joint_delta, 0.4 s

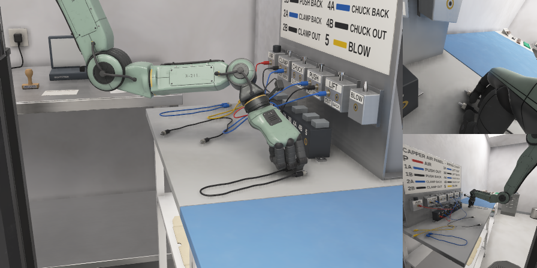R joints 19 14 81 -26 -66 64, 632 -253 7, 20 6 -98, 27 -96 0, 7, tips 22 37 128, 24 75 130, 8 52 89, -13 48 80. Torso joints 764. Base. Camera 219 -1326 477, 17 93 -32, 98 -18 -1

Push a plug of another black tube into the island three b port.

R486483513492498516502t500499500i500501500m500500500r500500500 B500500500
